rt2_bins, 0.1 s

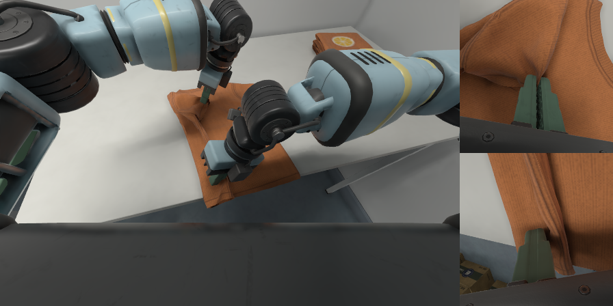R 344 36 819, -16 44 -88, 32 -83 -47, 0. L 604 78 836, 4 38 -92, 98 -21 -5, 3. Base. Head 0 60. Camera 217 0 1169, 50 0 -87, 0 -100 0

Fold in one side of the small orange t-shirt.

0 128 128 128 128 128 128 255 129 126 132 130 127 131 242 128 128 128 128 128
